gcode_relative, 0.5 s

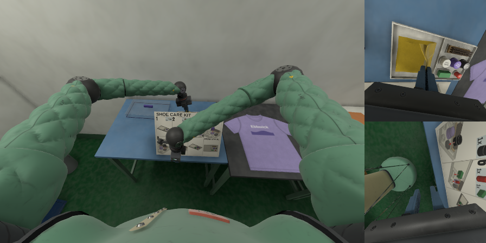R 443 28 125, 0 0 -100, 100 -8 0, 26. L 838 -38 116, -1 -26 -97, -5 -96 26, 3. Base. Head 0 48. Camera 145 0 775, 66 0 -75, 0 -100 0

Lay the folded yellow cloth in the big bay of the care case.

T1 G91 G1 X0.0 Y0.3 Z0.0
T2 G91 G1 X0.1 Y31.9 Z-38.1 A-8.5 B0.4 C-0.1 S0.0
